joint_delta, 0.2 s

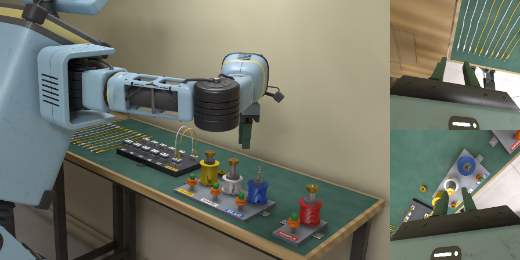R joints 117 78 -84 109 -89 95 -110, 441 -441 169, 1 0 -100, -63 -78 0, 32. L joints 131 82 -100 132 94 -92 50, 360 365 161, -1 0 -100, 0 -100 0, 39. Torso joints 396. Base. Camera -591 -1207 605, 70 65 -30, 69 -73 3

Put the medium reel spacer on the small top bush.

R520446500542517515596500 L501500500500501500500500 B500500500
